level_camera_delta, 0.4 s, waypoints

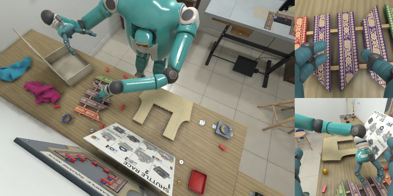R -330 506 540, 80 16 -58, -59 -1 -81, 126, tips 0 -75 146, 12 74 147, -12 74 147. L -305 769 381, -63 74 23, 46 12 88, 52, tips 0 35 145, 12 -34 147, -12 -34 147. Base. Camera 858, 0 91 41, 100 0 0

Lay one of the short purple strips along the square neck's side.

R500500500 L467518506497504497500t500500500i500500500m500500500
